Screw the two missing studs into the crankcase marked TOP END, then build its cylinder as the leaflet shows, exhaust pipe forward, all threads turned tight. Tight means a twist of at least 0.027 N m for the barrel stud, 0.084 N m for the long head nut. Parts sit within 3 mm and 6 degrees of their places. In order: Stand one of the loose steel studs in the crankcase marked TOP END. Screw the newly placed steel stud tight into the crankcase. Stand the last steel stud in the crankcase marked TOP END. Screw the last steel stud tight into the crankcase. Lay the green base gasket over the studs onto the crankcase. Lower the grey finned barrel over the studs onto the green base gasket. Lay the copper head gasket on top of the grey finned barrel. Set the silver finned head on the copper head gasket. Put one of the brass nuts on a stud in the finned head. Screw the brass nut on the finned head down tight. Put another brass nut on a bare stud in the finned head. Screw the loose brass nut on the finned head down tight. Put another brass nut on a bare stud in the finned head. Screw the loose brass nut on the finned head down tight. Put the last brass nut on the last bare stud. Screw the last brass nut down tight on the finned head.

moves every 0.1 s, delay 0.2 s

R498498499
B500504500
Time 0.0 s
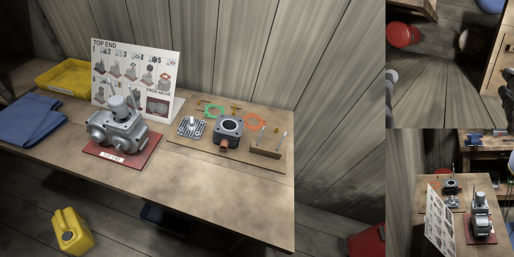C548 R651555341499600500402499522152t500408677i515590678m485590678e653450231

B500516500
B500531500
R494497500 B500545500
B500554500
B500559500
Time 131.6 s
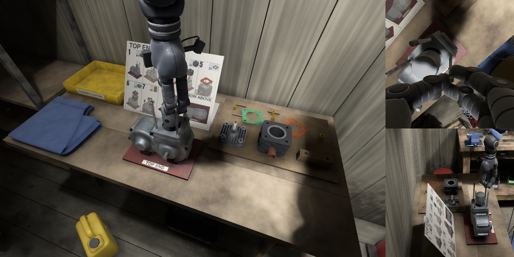C548 R486579342500600500530500405000t500491675i515510678m485502675e590459321

R500499502500551499500
R500499502500552499500e504512508
R501499502500551499500
R502499501500551500500e506511506
R501499501500551500500
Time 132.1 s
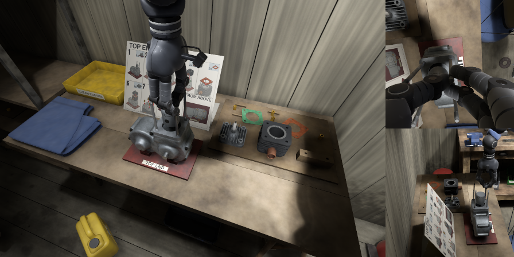C548 R487579344501600500443500418000t500491675i515509678m485502675e591464325

R501499501500551500500t500515493
R500499501500551500500e505511507
R500499500500552500500
R500499500500552500500e505510505
R501499500500551500500
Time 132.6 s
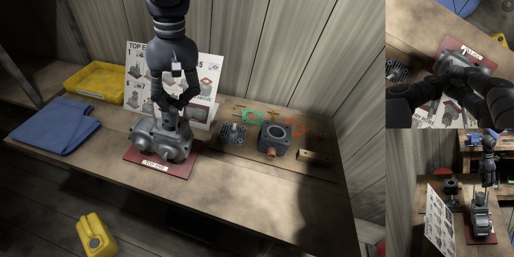C548 R488580344500600500400500496000t500492675i515507677m485502675e594470329

R501499500500550499500t500515492m500491496
R501499501500550499500t500511494i500493496m500496498e504508504
R501499500500550500500t500500499i500503500m500506501
R501498500500540500500t500491501i500512502m500514502
R501498502500522500500t500489502i500515503m500515503
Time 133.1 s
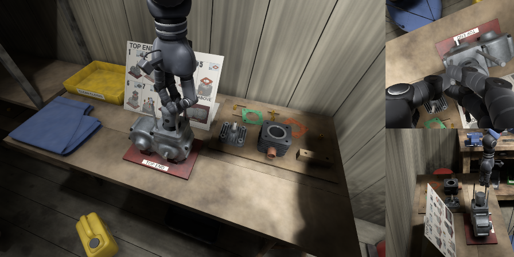C548 R489580343501600500435501576000t500492675i515503676m485502675e596475332

Rt500489502i500517503
R501499500t500495501i500513502
Rt500499500i500504500
Ri500499500
hold
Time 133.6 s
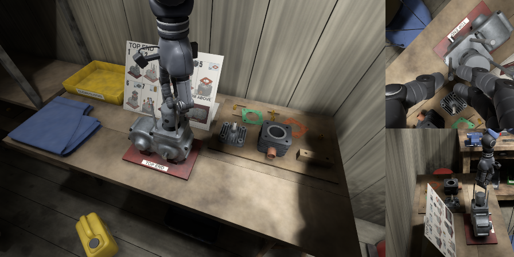C548 R490579343500600500459500591016t500480677i515521678m485517678e597477332

R497499498i500497500
hold
hold
hold
R498486499e499475484
R498473499e497456469
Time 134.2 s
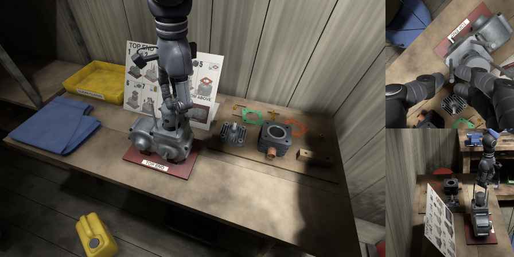C548 R489579342500600500458500591014t500481676i515518678m485517678e597477332

R498471498e497459469
R498482498e499477481
R499491501
hold
hold
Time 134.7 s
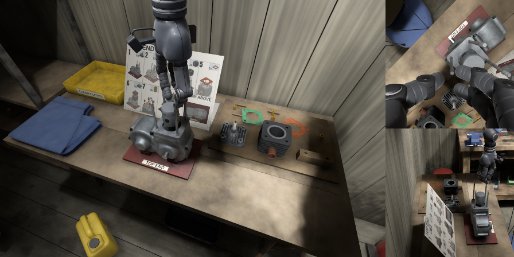C548 R489570342501600500458500591014t500481676i515518678m485517678e595461322

hold
hold
hold
R499499499
hold
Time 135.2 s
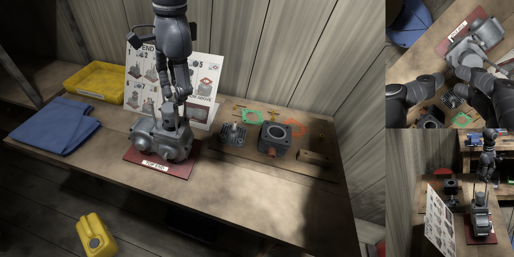C548 R489570343500600500458500591014t500481676i515518678m485517678e595461321

hold
R499499499
R499499499
hold
Rt500497502i500504501m500504501
Rt500479506i500521505m500521505
Rt500453507i500541506m500541506
Rt500440501i500558502m500558502
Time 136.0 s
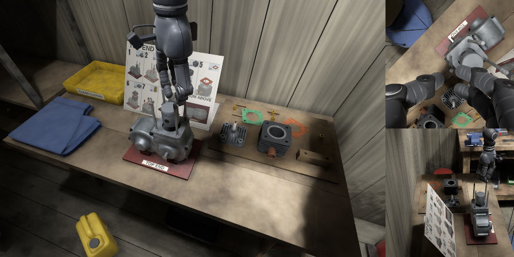C548 R489570343500600500458500591017t500479677i515519679m485519679e596461321

Rt500449495i500550496m500550496
Ri500536493m500537493
Rt500483494i500519494
hold
Ri500504499
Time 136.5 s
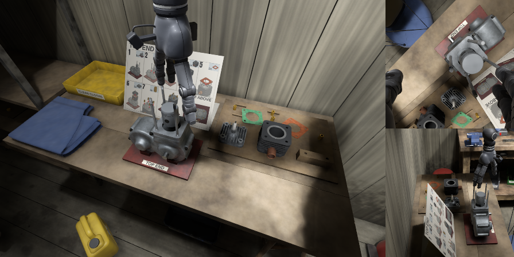C548 R489570343500600500458500591149t500413678i515584680m485585680e596461321

Rt500499500
R503498503500497500500t500510500i500491500m500492500
R512495509500492500500t500514501i500487501m500488500
R524493518501484499500t500512500i500488500m500489500
R535492526501474499500t500509499i500489499m500490499e520487479
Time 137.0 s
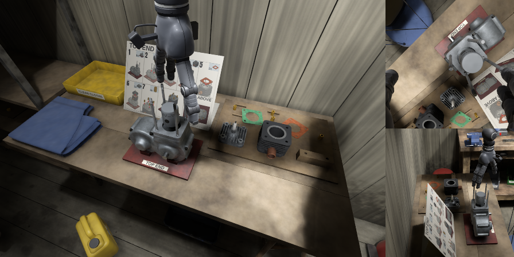C548 R491569344500600500456500590150t500412677i515585679m485586679e596461321

R541493531501467499500t500507499i500490499m500489499e521485475
R544495534502463499500t500507500i500489500m500489500e522490478
R544502534502463499500t500506500i500488500m500488500e522498486
R544510534502462499500t500507500i500487500m500487500e521502490
R543519533502461499500t500508500i500488500m500488500e520507495
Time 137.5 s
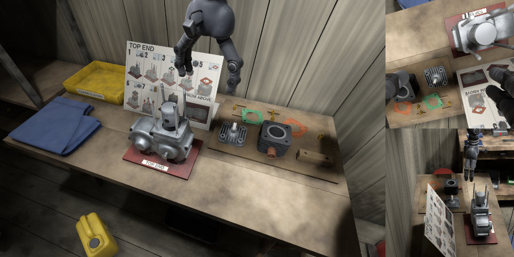C548 R510567359501600501416500555119t500427677i515568678m485568678e606456311

R542527532502460499500t500508500i500488500m500488500e520512499
R540533530503460499500t500508500i500489500m500489500e520515503
R540537529503460499500t500509500i500495500m500495500e520517504
R540537530503460499500t500509500i500496500m500495500e519518505
R540536530503460500500t500510500i500498500e517519505
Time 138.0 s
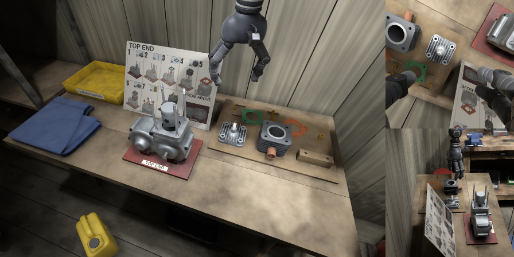C548 R533580376500600503401500487090t500438677i515550678m485551678e617460308

R539537529502460500500t500504500i500499500m500499500e516518506
R539538529502460500500t500504500i500494500m500494500e513519508
R538540528502459500500t500504500i500499500m500499500e511520510
R536541527503460501500t500506500i500496500m500496500e509521511
R532543524502462501500t500501500i500502500m500502500e509526515
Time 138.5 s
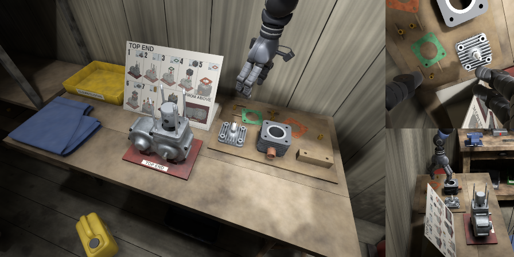C548 R554599392496600503434500425076t500447677i515546678m485546678e625469311

R522545517502469501500t500501500e517542519
R511545509502478500500i500502500m500502500e524555520
R504540502501489500500e525557517
R500530500501496499500e520548513
R498520498
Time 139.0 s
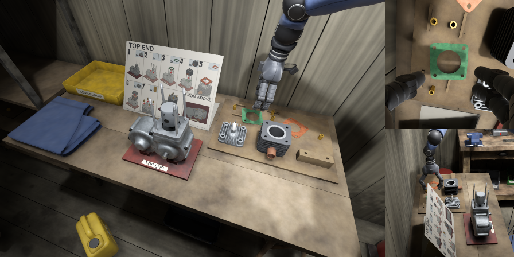C548 R566622401492600501484500401073t500451677i515547678m485547678e632485318

R497513498
R498505499
hold
hold
R499499499
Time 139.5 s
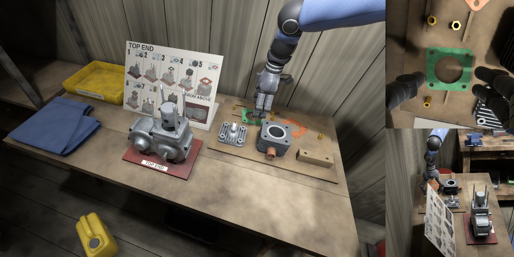C548 R566631401493600502485501401073t500451677i515547678m485547678e637499322

R498499499500500501500
R496501500
R496505500499499502500
R496514500
R498520499
R499519499
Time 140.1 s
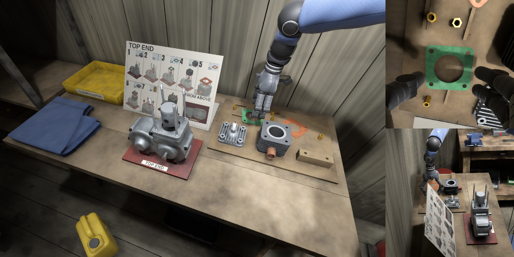C548 R565632401491600501486500401073t500451677i515547678m485547678e637500323

R500513499
R499508499
R499505499
R499502499
R499502499t500505494i500495493m500495493
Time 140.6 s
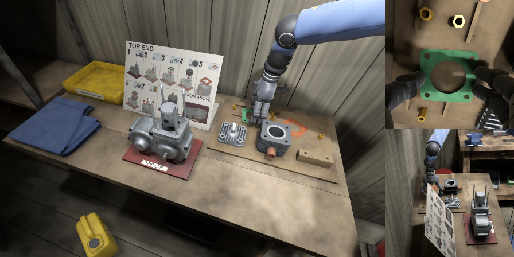C548 R565641401491600501486499401073t500451677i515547678m485547678e638506325

R499504499
R499504499t500506493i500494493m500494493
R498502500t500506493i500500501m500500501
Rt500506496i500498500m500498500
Rt500505501i500495500m500495500
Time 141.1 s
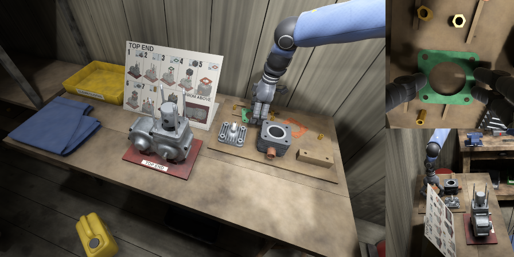C548 R565642401491600501486500401066t500454670i515544671m485544671e638507325

R499499499t500505503i500493499m500493499
R499497499m500493499
R499494499t500507500m500494499
R499490499
R499487499e499493498
